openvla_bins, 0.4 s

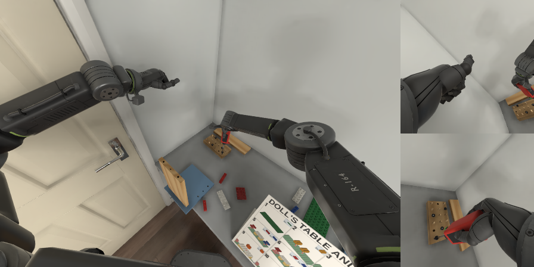R 133 -3 787, 6 68 73, 11 -73 67, 35, tips 18 17 104, 13 65 106, 2 63 108, -12 60 104, -24 72 92. L -115 -146 503, 30 30 91, -52 85 -11, 0, tips 62 -73 58, 17 -36 53, 4 -34 54, -8 -31 49, -18 -32 46. Base. Camera 1556, 0 -68 -73

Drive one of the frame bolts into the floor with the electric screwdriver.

128 110 107 128 128 128 64 128 128 128 128 128 128 128 128 128 128 128 128 128 128 128 128 128 127 128 128 128 0 128 128 128 128 128 128 128 128 128 128 128 128 128 128 128 128 128 128
